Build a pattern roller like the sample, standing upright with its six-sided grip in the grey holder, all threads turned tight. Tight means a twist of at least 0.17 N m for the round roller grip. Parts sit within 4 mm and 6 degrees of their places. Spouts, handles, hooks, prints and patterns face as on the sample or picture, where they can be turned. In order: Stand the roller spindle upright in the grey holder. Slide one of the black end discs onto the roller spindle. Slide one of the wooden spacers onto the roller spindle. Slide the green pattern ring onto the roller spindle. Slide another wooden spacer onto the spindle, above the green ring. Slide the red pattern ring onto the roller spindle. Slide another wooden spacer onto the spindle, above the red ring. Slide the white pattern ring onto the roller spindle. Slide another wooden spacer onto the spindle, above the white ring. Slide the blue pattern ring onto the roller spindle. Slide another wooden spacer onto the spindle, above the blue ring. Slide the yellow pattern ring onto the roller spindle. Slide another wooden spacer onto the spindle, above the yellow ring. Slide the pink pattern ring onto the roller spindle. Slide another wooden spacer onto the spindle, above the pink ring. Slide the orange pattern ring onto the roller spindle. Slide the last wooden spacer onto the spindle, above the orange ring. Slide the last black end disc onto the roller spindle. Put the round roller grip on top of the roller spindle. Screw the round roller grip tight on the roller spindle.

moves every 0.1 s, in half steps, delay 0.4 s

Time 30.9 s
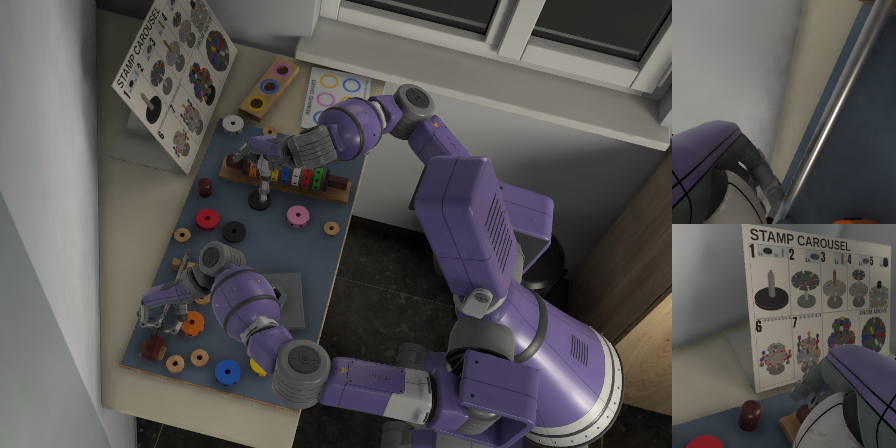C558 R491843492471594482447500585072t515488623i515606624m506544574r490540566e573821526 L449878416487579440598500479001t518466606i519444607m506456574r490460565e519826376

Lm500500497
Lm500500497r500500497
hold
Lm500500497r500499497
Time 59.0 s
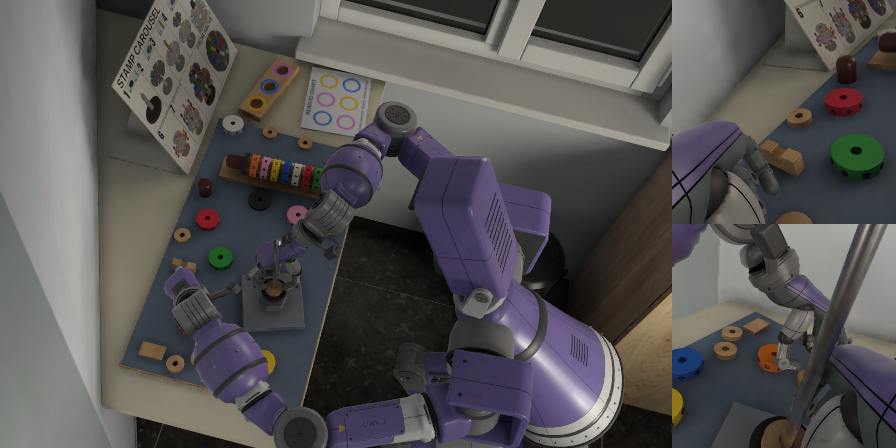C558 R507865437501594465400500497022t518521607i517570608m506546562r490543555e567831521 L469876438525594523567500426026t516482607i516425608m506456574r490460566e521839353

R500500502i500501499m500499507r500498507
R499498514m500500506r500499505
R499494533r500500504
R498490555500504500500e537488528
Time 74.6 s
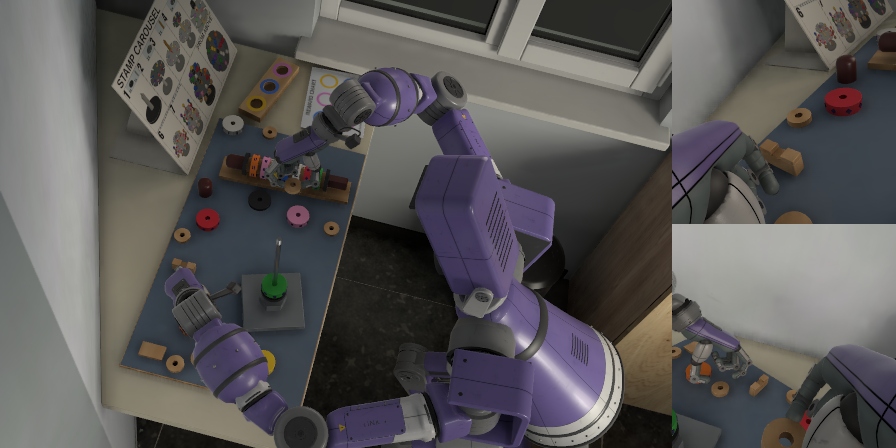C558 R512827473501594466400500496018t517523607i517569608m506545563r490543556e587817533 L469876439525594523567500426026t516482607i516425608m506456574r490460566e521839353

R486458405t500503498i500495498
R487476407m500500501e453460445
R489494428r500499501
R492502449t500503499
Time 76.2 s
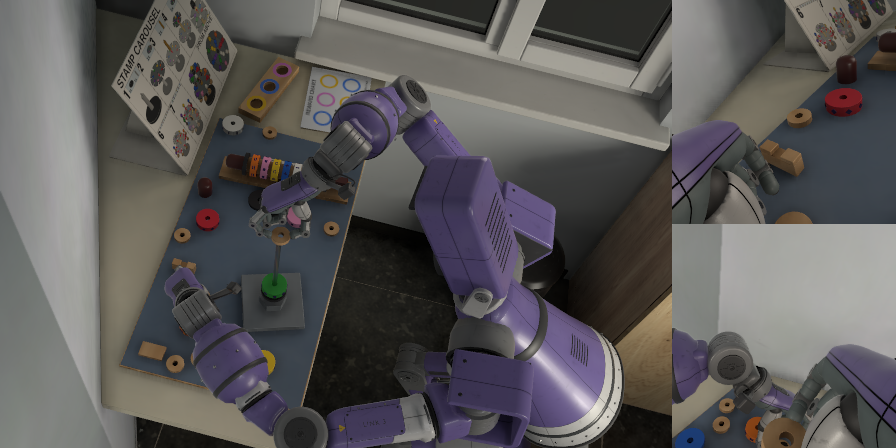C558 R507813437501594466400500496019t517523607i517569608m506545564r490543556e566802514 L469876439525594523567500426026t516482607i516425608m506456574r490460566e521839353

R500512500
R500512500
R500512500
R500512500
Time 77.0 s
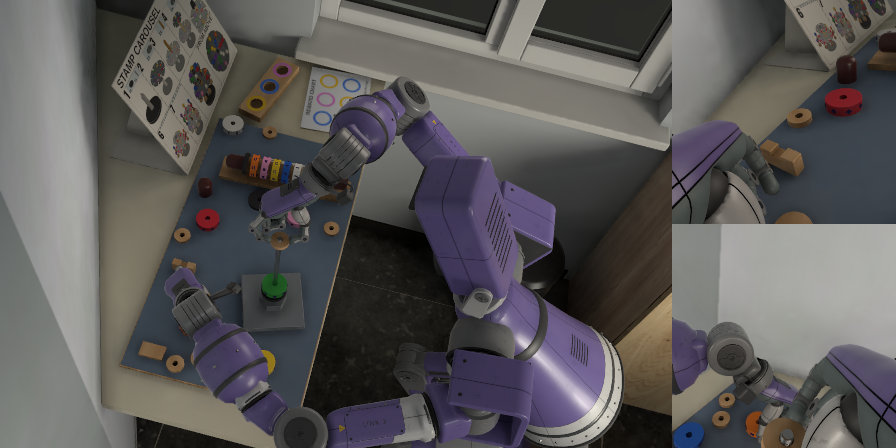C558 R507818437501594466400500496019t517523607i517569608m506545564r490543556e566805515 L469876438525594523567500426026t516482607i516425608m506456574r490460566e521839353

hold
R500512500
R500530500
R500554500
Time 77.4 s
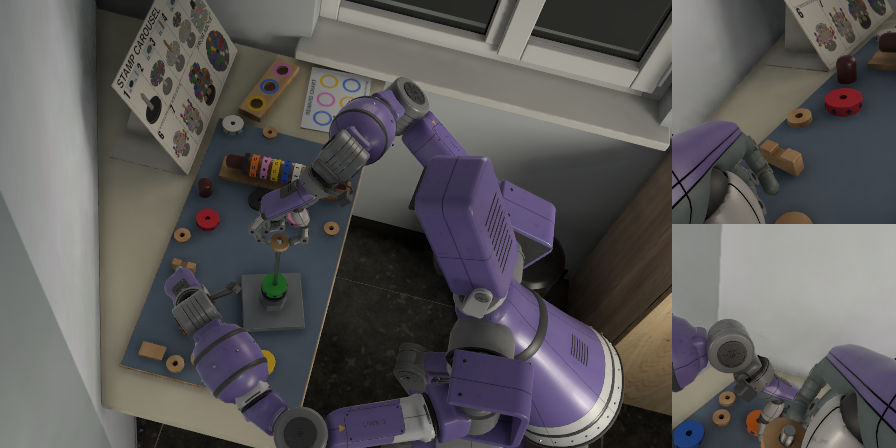C558 R507819437501594466400500496019t517523607i517569608m506545564r490543556e566805515 L469876439525594523567500426026t516482607i516425608m506456574r490460566e521839353

R500574500e503530513
R500588500e506536518
R500590500
R500590500500502500500
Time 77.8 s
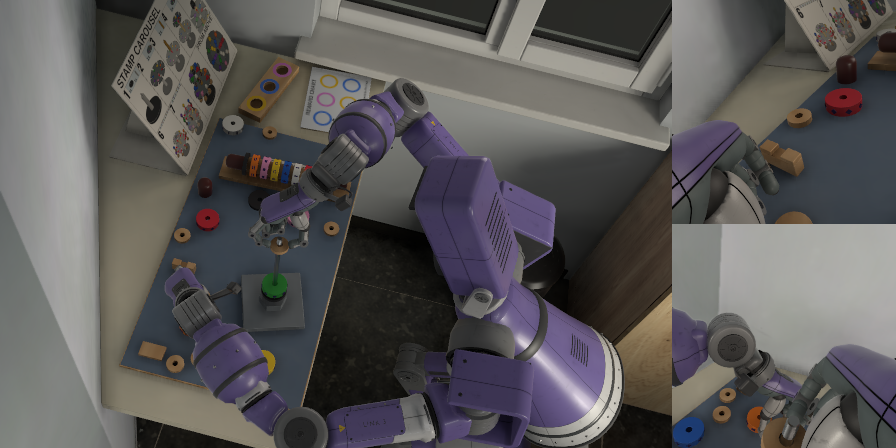C558 R507825437501594466400500496019t517523607i517569608m506545564r490543556e566808517 L469876438525594523567500426026t516482607i516425608m506456574r490460566e521839353

R500590500
R500582500
R500570500
R500546500
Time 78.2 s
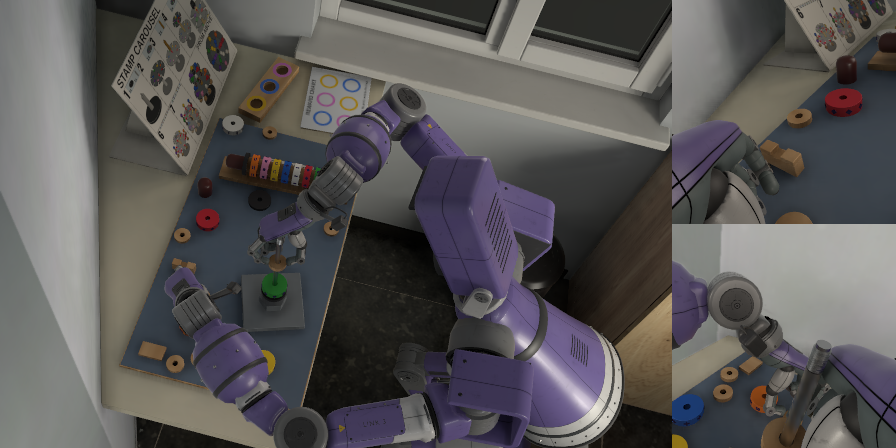C558 R507843437501594466400500496019t517523607i517569608m506545564r490543556e567816520 L469876439525594523567500426026t516482607i516425608m506456574r490460566e521839353

R500528500t499502499i501496499e502508502
R500510500t499501500i500498500
Rt500499500i500501500
Rt500498500
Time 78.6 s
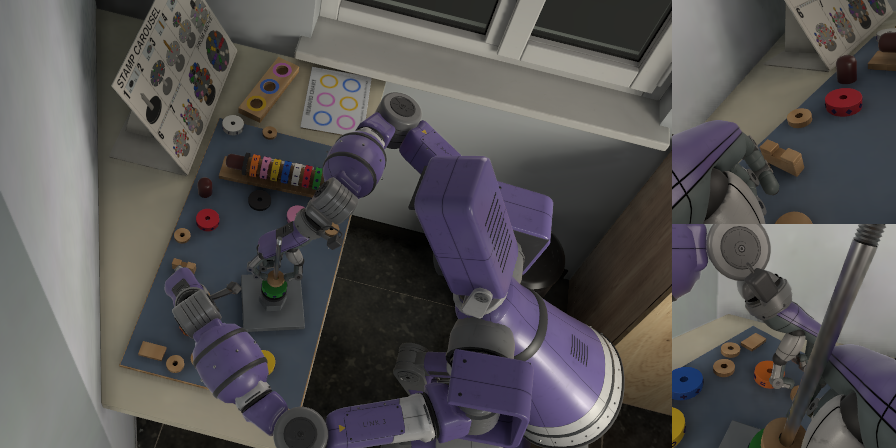C558 R507857437501594466400500497019t517523607i517569608m506545564r490543556e567824521 L469876439525594523567500426026t516482607i516425608m506456574r490460566e521839353

Rt500498499i500502499
Rt500497500i500502500
Rt499495500i499505500m500500502r500499501
Rt499497500m500499505r500499505
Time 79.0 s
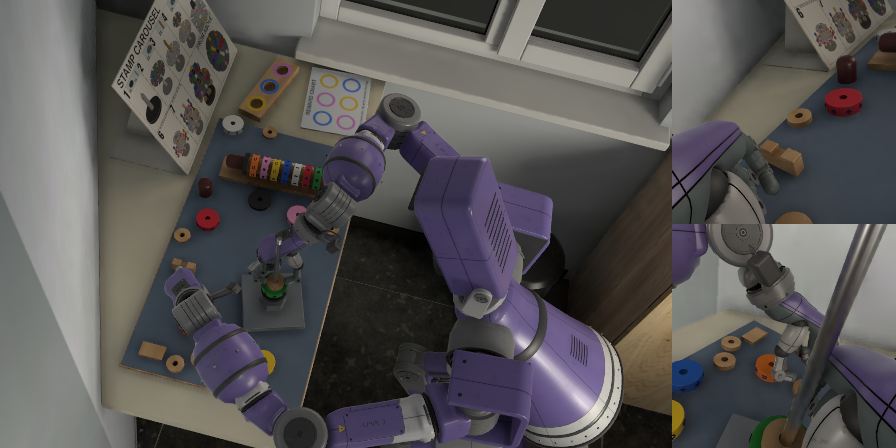C558 R507859437501594466400500497021t517522607i517571608m506545564r490543556e567824521 L469876439525594523567500426026t516482607i516425608m506456574r490460566e521839353

Rm500499507r500499505
R502498502m500499507r500499506
R501498515m500500505r500499505
R500498531m500500503
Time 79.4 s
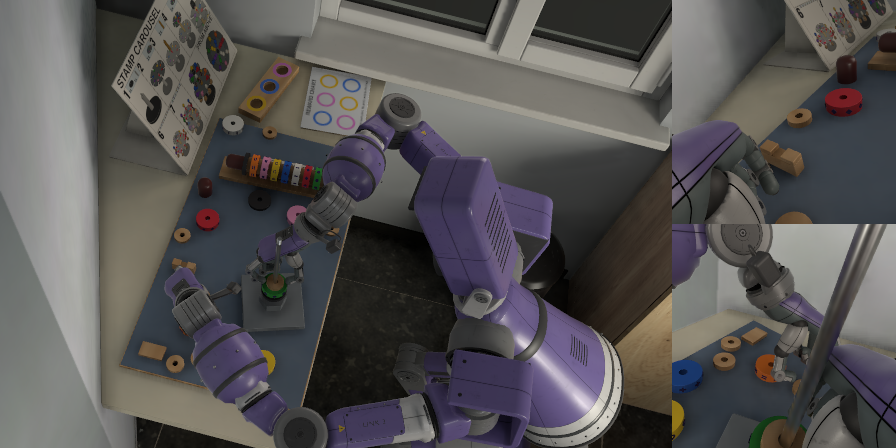C558 R507859437501594466400500497027t516518607i516575608m506544566r490542558e567824521 L469876438525594523567500426026t516482607i516425608m506456574r490460566e521839353

R497498554500504500500
R493496572500508500500t500498501i500503500m500500501r500500501
R473504578500514500500t499492508i499508508
R452512573500518500500
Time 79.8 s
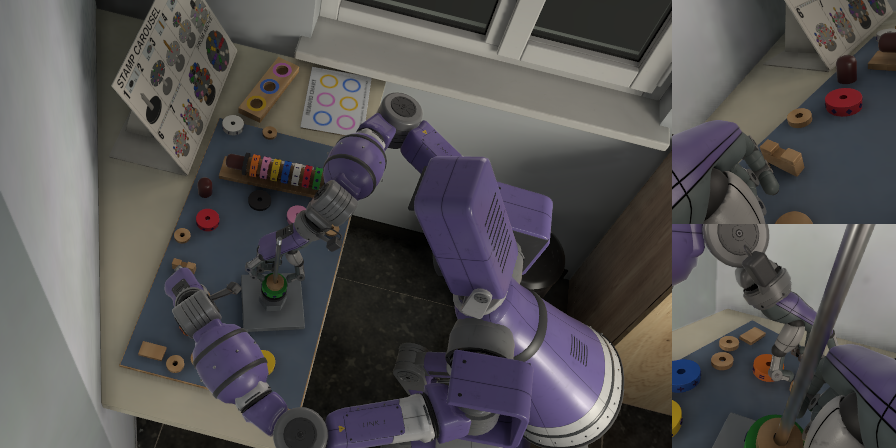C558 R507858440501594466400500497027t516518606i516576608m506544573r490540565e569824523 L469876438525594523567500426026t516482607i516425608m506456574r490460566e521839353

R434520568500520498500e503504503
R428522568500520500500
R428522570500522500500
R428522570502522500500
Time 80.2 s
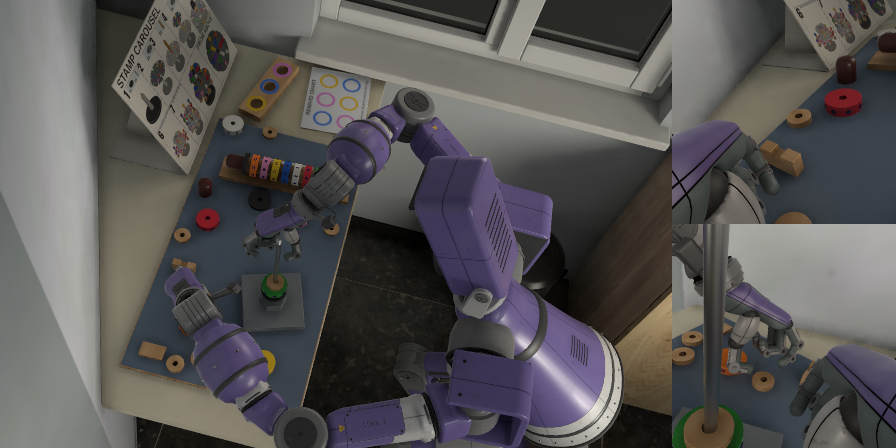C558 R502859455498594466400500506037t515511613i515583615m506544574r490540566e575826528 L469876439525594523567500426026t516482607i516425608m506456574r490460566e521839353

R426522570502524500500
R428524566502522502500e479506485
R433530563500522502500e481508486
R438536558500520502500e477512483
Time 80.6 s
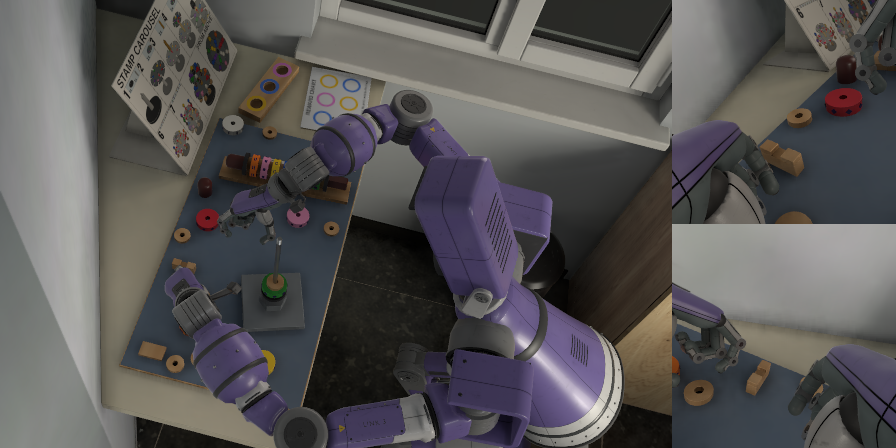C558 R487863469494594466402501520039t515510615i515584616m506544574r490540566e574828527 L469876439525594523567500426026t516482607i516425608m506456574r490460566e521839353

R454532543500516500500
R470524526502510500500
R488512510
hold
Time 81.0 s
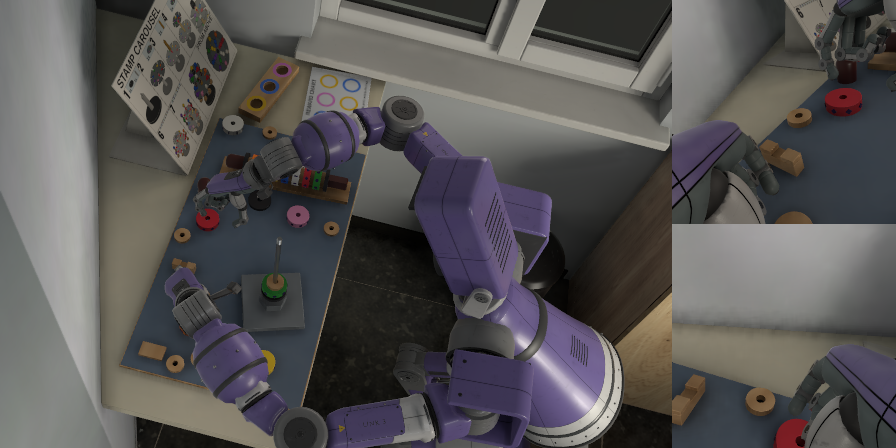C558 R473869482489594467406501535039t515510614i515584616m506544574r490540566e569830523 L469876439525594523567500426026t516482607i516425608m506456574r490460566e521839353

R500500500
hold
R500500500
R500508500
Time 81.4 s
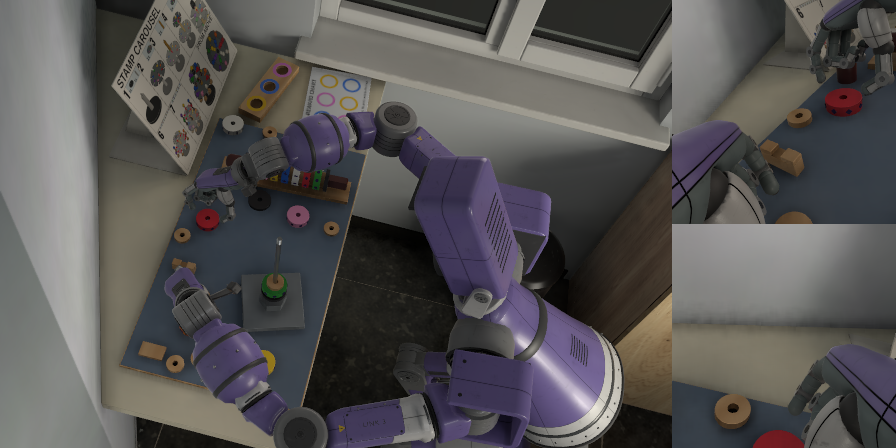C558 R469873486487594469408500539039t515510614i515584616m506544574r490540566e567831522 L469876439525594523567500426026t516482607i516425608m506456574r490460566e521839353

R502518500
R502528500
R502530500
R500526500
R500522500t500503496i500497496
R500516500t501506493i501495493
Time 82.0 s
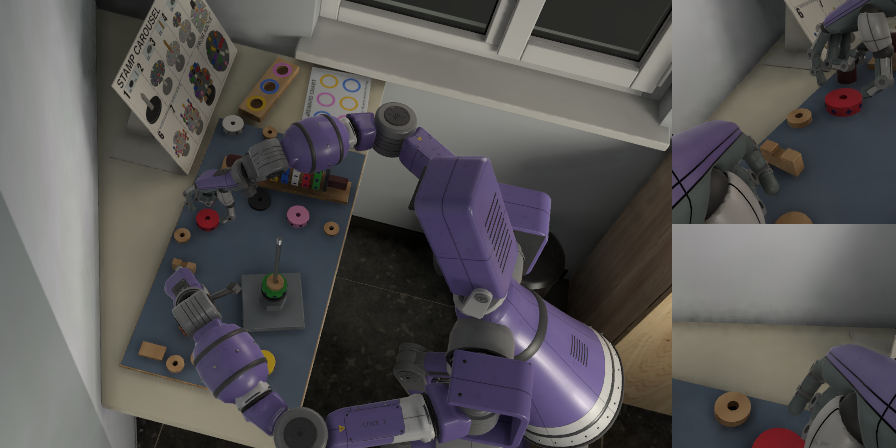C558 R469875486487594469408500539039t515510614i515584616m506544574r490540566e567833522 L469876438525594523567500426026t516482607i516425608m506456574r490460566e521839353

R500512500i501495492
R500508500t501504496i501496496
Rt499500502i499499501
Rt499503502i500495502m500500498r500500498
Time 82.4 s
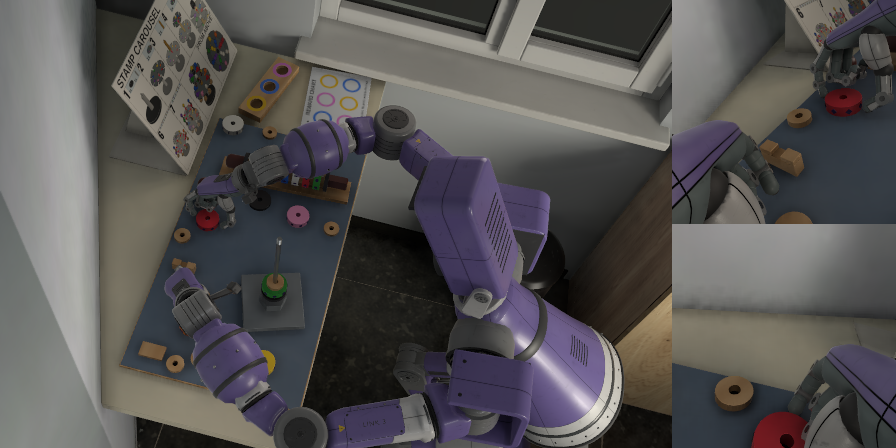C558 R469880486487594469408500539036t515512612i515582613m506544574r490540566e568835522 L469876439525594523567500426026t516482607i516425608m506456574r490460566e521839353

Rt499507501i500492500m500500497r500500497
Rt500508500i501491499m500500497
Rt500508499i501492498m500500497r500500497
Rm500500497r500500497
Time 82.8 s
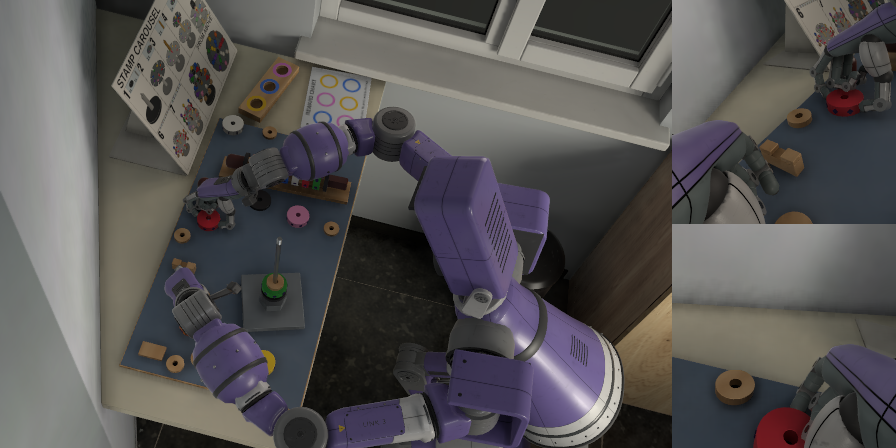C558 R469881486487594469408500539032t516514609i515580609m506544574r490540566e568835522 L469876439525594523567500426026t516482607i516425608m506456574r490460566e521839353

Rm500500497
R500500500m500500497r500500497
R500486500
R503466497m500500497r500501497
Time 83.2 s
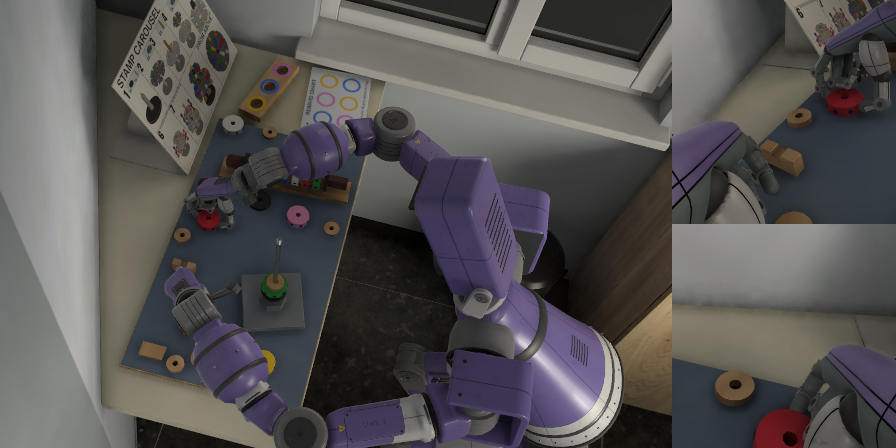C558 R469881486487594469408500539031t515515610i516578610m506544570r490540561e568835522 L469876438525594523567500426026t516482607i516425608m506456574r490460566e521839353

R514436483500496502500e507468508
R526416467500492500500t501508499m500500497r500501498e509458508
R534408454500486500500e510458508
R538412449500484500500e509462506
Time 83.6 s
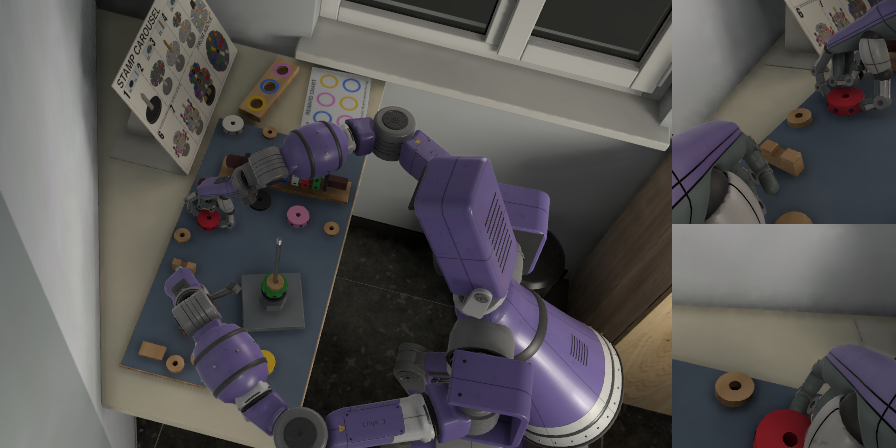C558 R469878486487594469408500539031t515515610i516578610m506544566r490541558e568834522 L469876439525594523567500426026t516482607i516425608m506456574r490460566e521839353

R540412447500484500500m500501499r500502499
R542408446500484498500
R542412446498484498500
R540412445498484500500
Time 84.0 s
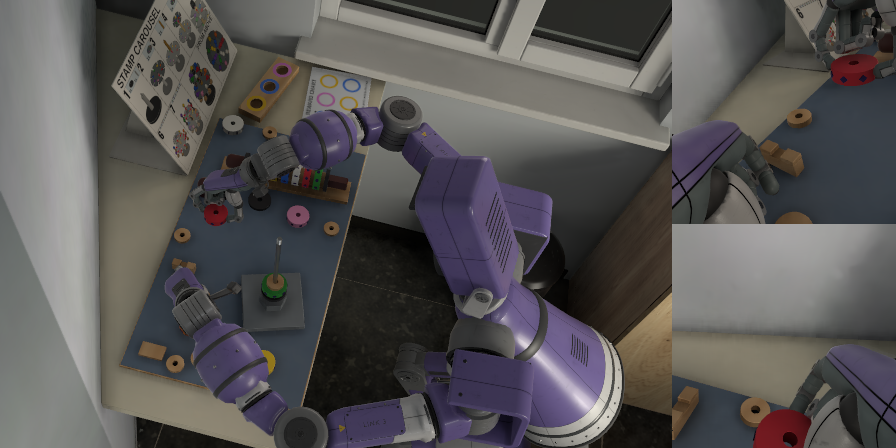C558 R476861477489594468405500531031t515515610i516578610m506544564r490542556e569826523 L469876438525594523567500426026t516482607i516425608m506456574r490460566e521839353

R543408444500484500500e494454489
R542410446500486500500e493452484
R543408444500484500500e494452482
R540412445498484498500e491454478
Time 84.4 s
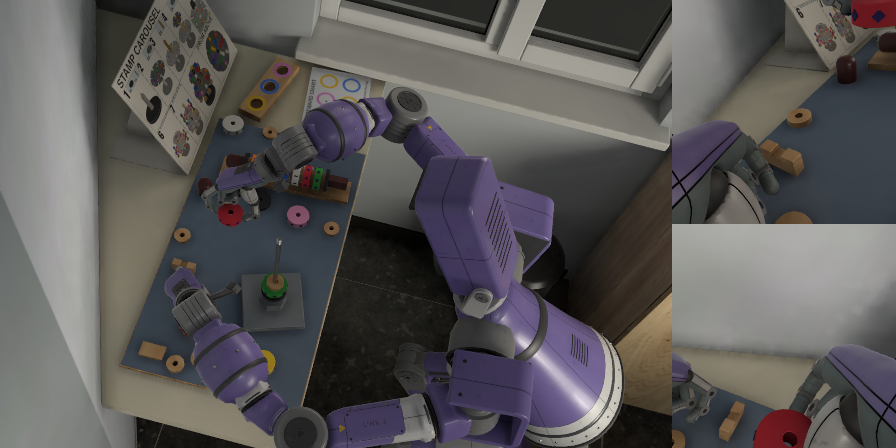C558 R484843466493594466402500520031t515515610i516578610m506545563r490544555e569819523 L469876439525594523567500426026t516482607i516425608m506456574r490460566e521839353

R541412443500484498500
R543414442500484500500
R548436437500488500500
R551458433500492500500
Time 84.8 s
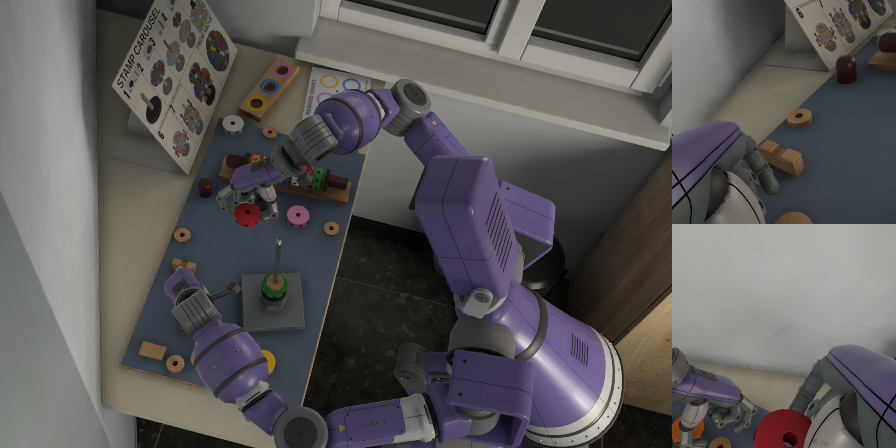C558 R493825455497594466400500510031t515515610i516578610m506545563r490544555e568809519 L469876439525594523567500426026t516482607i516425608m506456574r490460566e521839353

R542484446500496500500
R531498462
R516504481
hold
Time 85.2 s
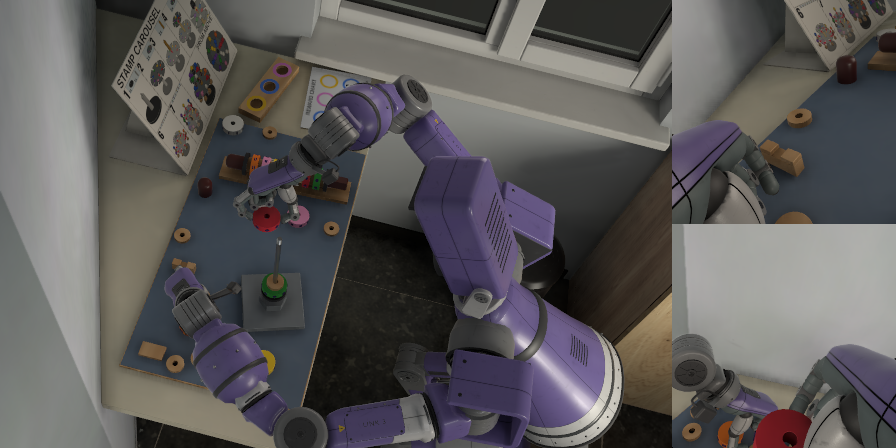C558 R503811442499594466400500501031t515515610i516578610m506545563r490544555e566801514 L469876438525594523567500426026t516482607i516425608m506456574r490460566e521839353

hold
hold
R498504500
R498506498e503498503
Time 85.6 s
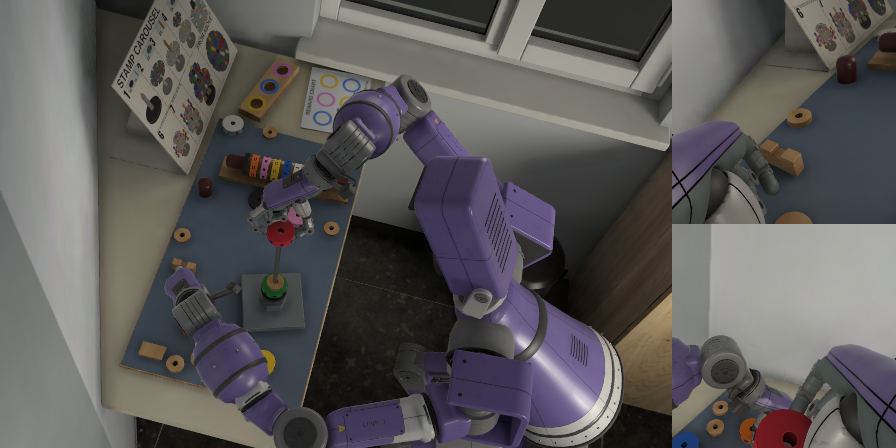C558 R507811437500594466400500501031t515515610i516578610m506545563r490544555e566800513 L469876439525594523567500426026t516482607i516425608m506456574r490460566e521839353

R499510496
R500510498
R500512500
R500512502
R500512500
R500512500
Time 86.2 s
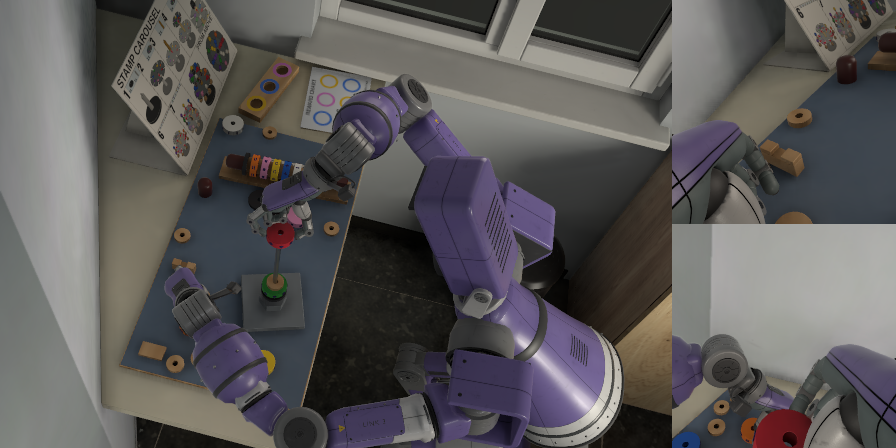C558 R507812437500594466400500501031t515515610i516578610m506545563r490544555e566800513 L469876438525594523567500426026t516482607i516425608m506456574r490460566e521839353

R500512500
R500512500
R500510500
R500510500
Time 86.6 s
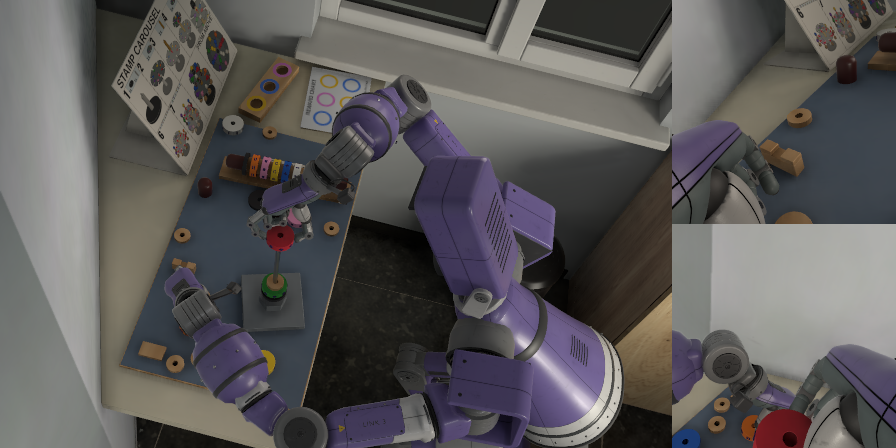C558 R507814437500594466400500501031t515515610i516578610m506545563r490544555e566801514 L469876439525594523567500426026t516482607i516425608m506456574r490460566e521839353

R500510500
hold
hold
hold
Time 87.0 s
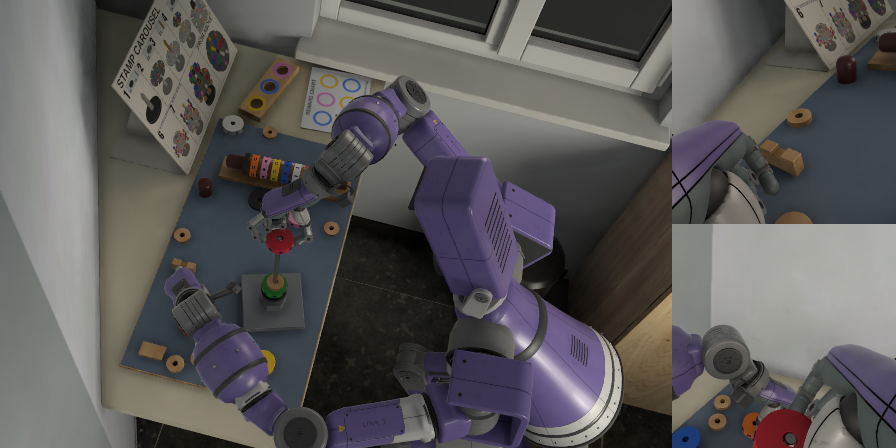C558 R507817437500594466400500501031t515515610i516578610m506545563r490544555e566803514 L469876439525594523567500426026t516482607i516425608m506456574r490460566e521839353

R500516500
R500538500
R500568502
R500588500e506540522
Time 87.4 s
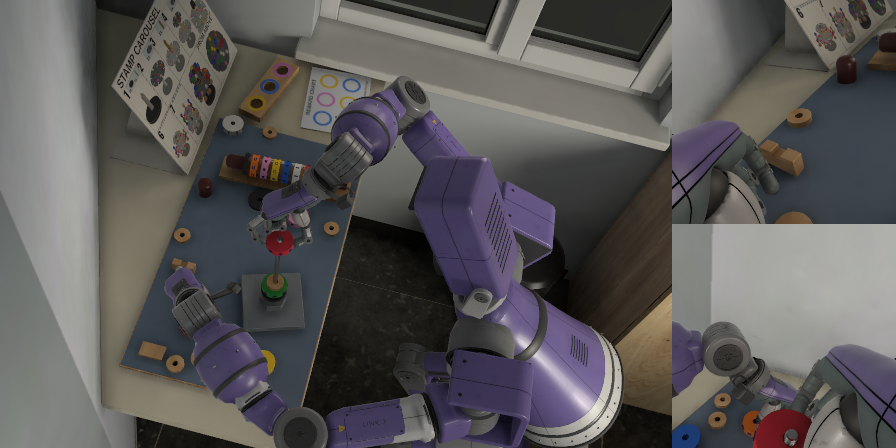C558 R507818437500594466400500501031t515515610i516578610m506545563r490544555e566803514 L469876439525594523567500426026t516482607i516425608m506456574r490460566e521839353

R500604500e504544519
R500606500
R500600500
R502588500
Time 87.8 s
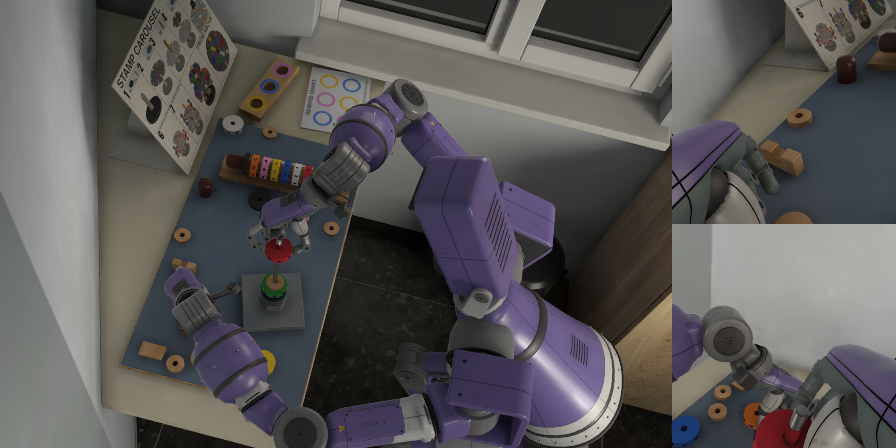C558 R507830437500594466400500501031t515515610i516578610m506545563r490544555e566809517 L469876439525594523567500426026t516482607i516425608m506456574r490460566e521839353

R502564500
R500536500t501506499i500495500
R500514500t500502500i500498500
Rt500500501i500500501
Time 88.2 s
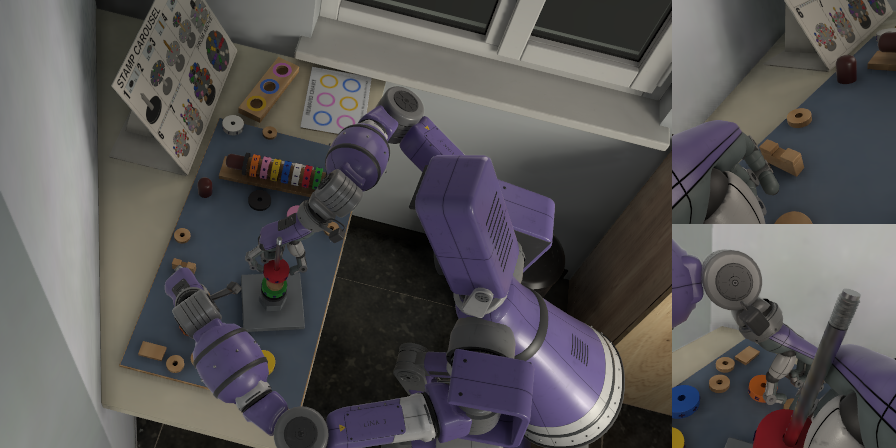C558 R507850437500594466400500501031t515515610i516578610m506545563r490544555e566819520 L469876439525594523567500426026t516482607i516425608m506456574r490460566e521839353

Rt499499502i500501502
Rt499499503i500501504
Rt499499504i500501504
Rt500499503i500501503
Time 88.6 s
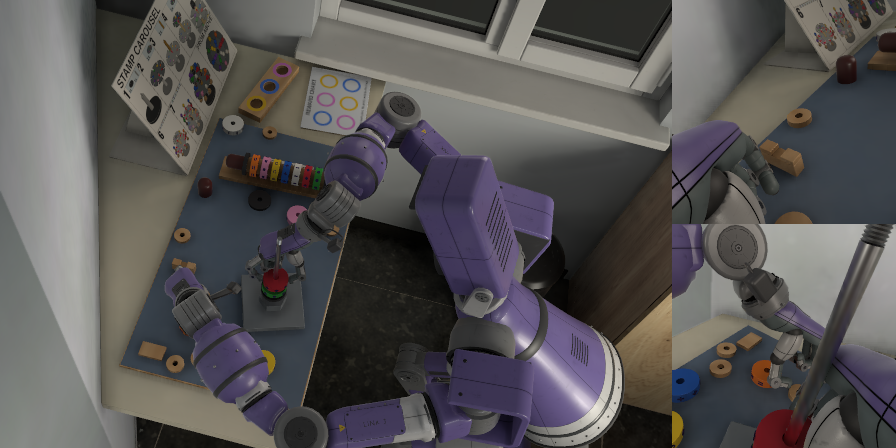C558 R507855437500594466400500501032t515515610i515579611m506545563r490544555e566822520 L469876439525594523567500426026t516482607i516425608m506456574r490460566e521839353

Rt501499502
R500500502t501498500i500501500m500499504r500498503
R499498516i500501500m500500506r500499505
R499496533t500498500i500502500m500500506r500499505
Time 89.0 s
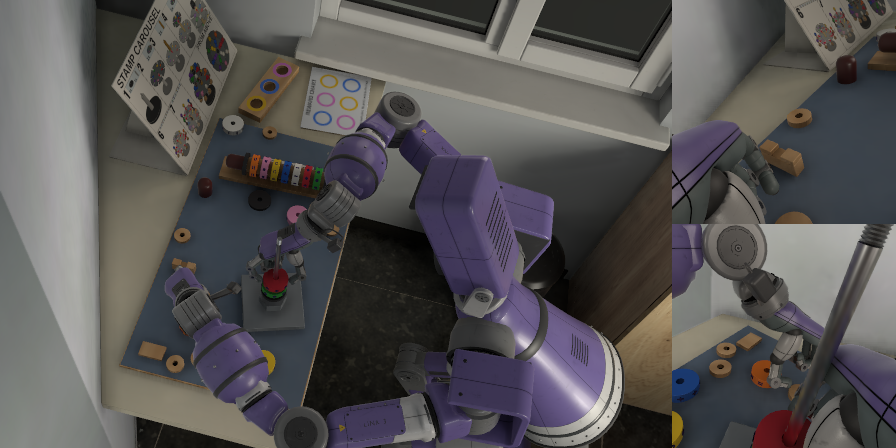C558 R507855437500594466400500501035t514513614i515581615m506545563r490544555e566822520 L469876439525594523567500426026t516482607i516425608m506456574r490460566e521839353

R501496553498506500500m500500506r500499506e537496528
R496498565498514500500t500501496i500498496m500499506r500498506
R476506564500524500500t501504493i501496493
R451516555500532500500t501505493i501496493
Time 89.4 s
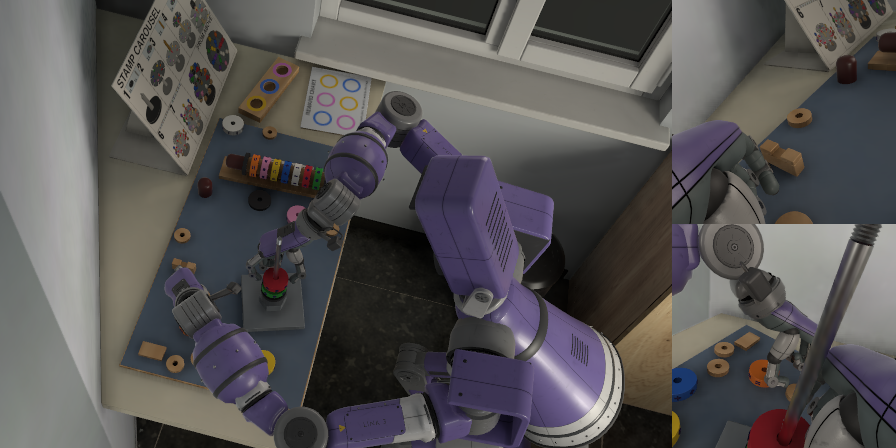C558 R507855440500594466400500501037t515511615i515583616m506544568r490542560e568822522 L469876438525594523567500426026t516482607i516425608m506456574r490460566e521839353

R430528548502536498500t501504496i501496496
R421530544502538500500t500502499i499500500
R419532542500540500500t500502499i500498499m500500499e468508477
R419532542500540500500m500501500e465506472
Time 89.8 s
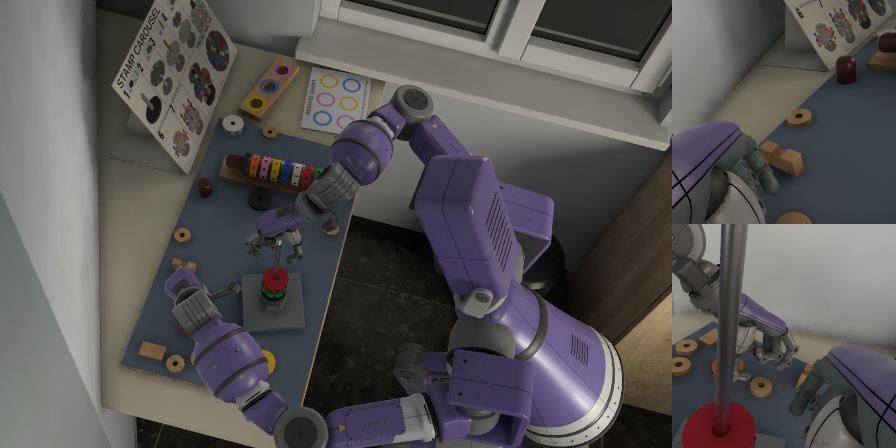C558 R501856453494594466402500519031t516515608i516579608m506543574r490540566e573823526 L469876438525594523567500426026t516482607i516425608m506456574r490460566e521839353

R419532544502540500500t500503499i500498499m500500499e462508467
R419532542502540502500t500501500i500499500m500500501e459512463
R419532542500540502500e459512461
R419534542500538500500
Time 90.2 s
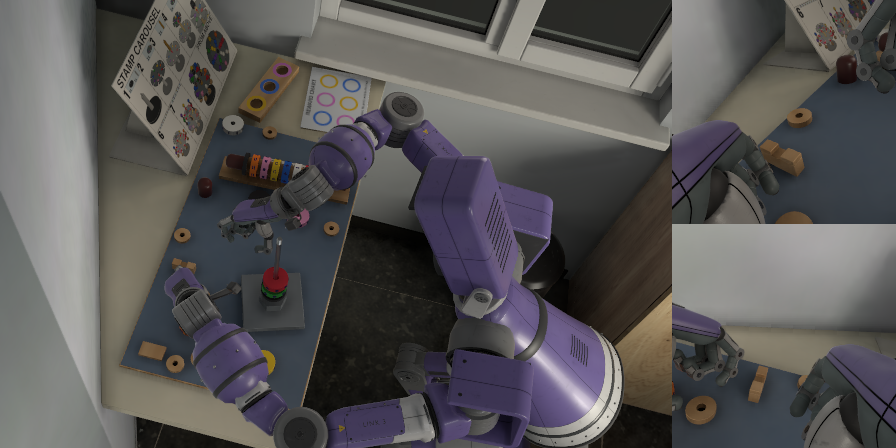C558 R486862461487594468409501541028t516517607i516577607m506544574r490540566e567825521 L469876439525594523567500426026t516482607i516425608m506456574r490460566e521839353

R424536539502538500500
R429540536502538502500
R447536526502530502500
R466526517502520502500
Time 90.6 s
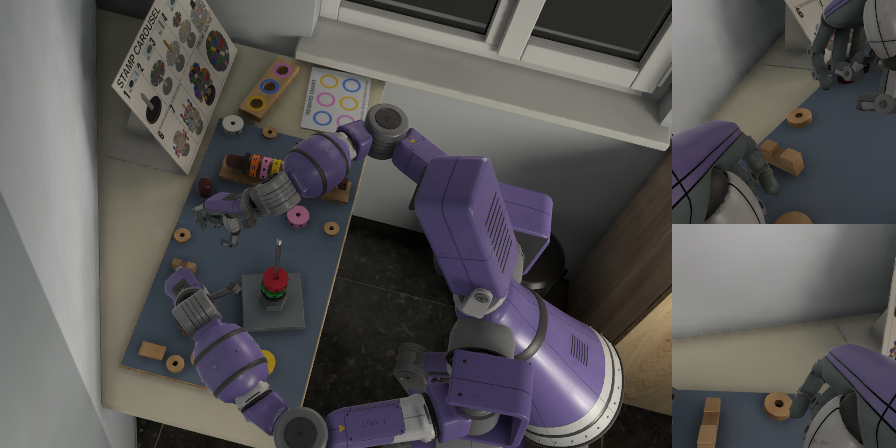C558 R469869470479594473423501564026t516519607i516576607m506543574r490540566e559827513 L469876439525594523567500426026t516482607i516425608m506456574r490460566e521839353

R482514508
R493504503500504500500
hold
hold
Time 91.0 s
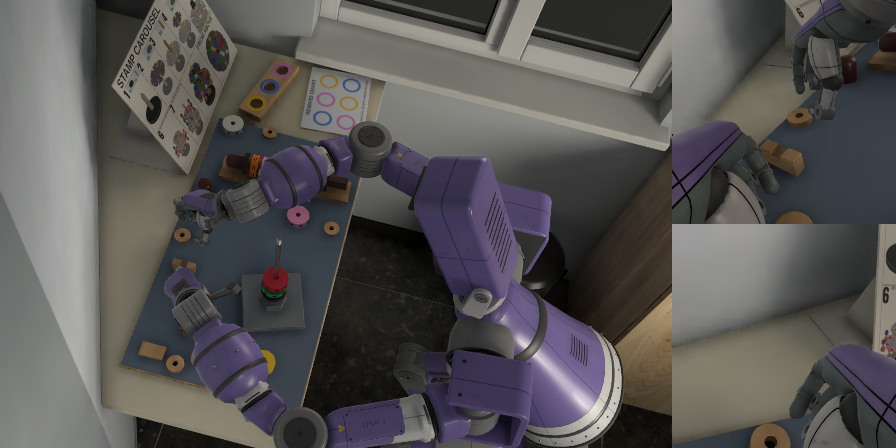C558 R458876476473594479439500579026t516519607i516576607m506544575r490540566e552831504 L469876438525594523567500426026t516482607i516425608m506456574r490460566e521839353

R497508497
R495516495
R493524492
R493526494e496506491
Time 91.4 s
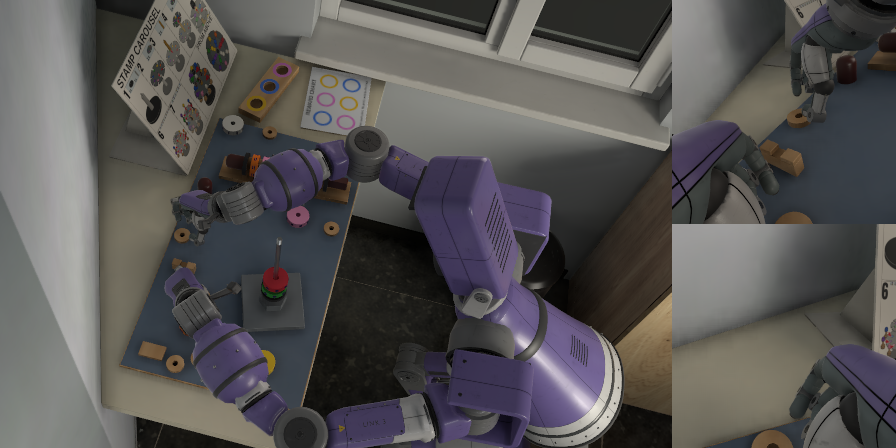C558 R457876476473594479440500580026t516519607i516576607m506544575r490540566e551831503 L469876439525594523567500426026t516482607i516425608m506456574r490460566e521839353

R495524497
R497518497t500502499i500497500
R500512500t501504499i501495500
R500506500t501504500
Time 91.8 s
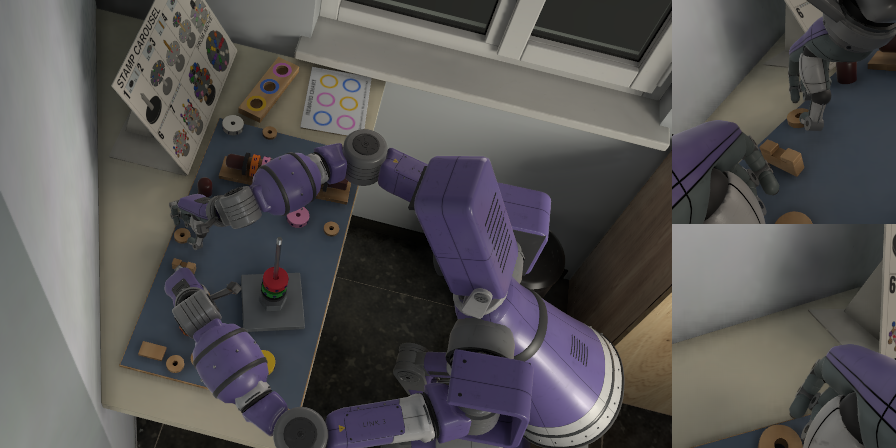C558 R456880475473594479440500580026t516519607i516576607m506544575r490540566e550833502 L469876438525594523567500426026t516482607i516425608m506456574r490460566e521839353

Ri501495500
Ri500495500
Rt500498500i499500500
Rt499501499i500498499m500500498r500500499
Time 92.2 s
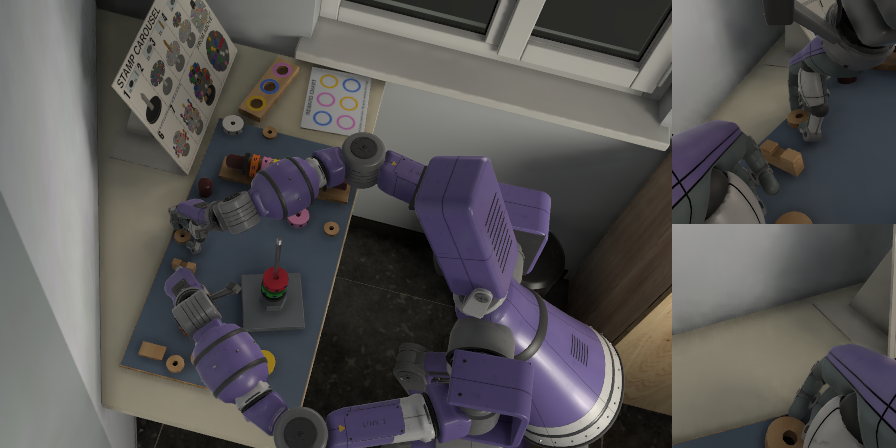C558 R455883475473594479440500580021t517521606i517572607m506544575r490540566e550834501 L469876439525594523567500426026t516482607i516425608m506456574r490460566e521839353

Rt500505498i501494497m500500497r500500497
Rt500508498i501492497m500500497
Rm500500497r500500497
Rt500506499i501493499m500500497r500500497
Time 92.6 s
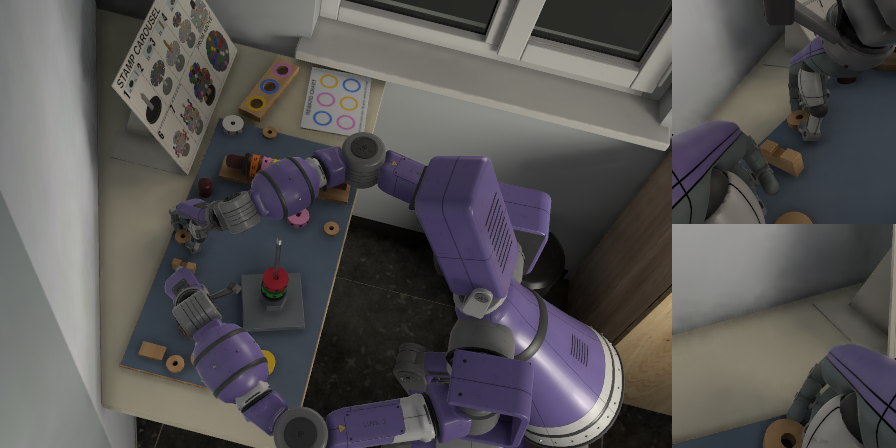C558 R455883475473594479440500580021t517521606i517570607m506544574r490540566e550834501 L469876439525594523567500426026t516482607i516425608m506456574r490460566e521839353

R500498502t500504499i501495499m500500497
R500486500t500505499i501494498m500500497r500500497
R502470498500498500500t500503499i501495498m500500497
R512446490500492500500m500500497r500501497
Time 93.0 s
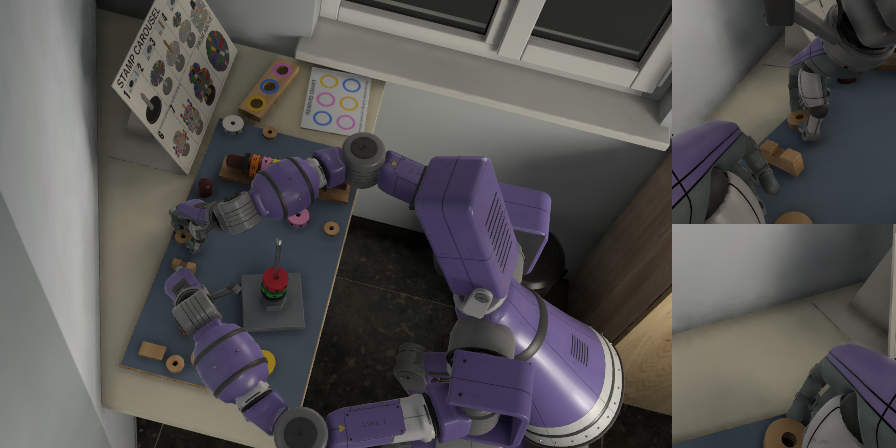C558 R455883475473594479440500580018t517523606i517569607m506544570r490540562e550834501 L469876438525594523567500426026t516482607i516425608m506456574r490460566e521839353

R527430481500486500500m500500497
R539420472500478500500e518458530
R548418465500474500500m500501498r500501499e523456534
R551416462500472500500t500504498i501494498e526460532
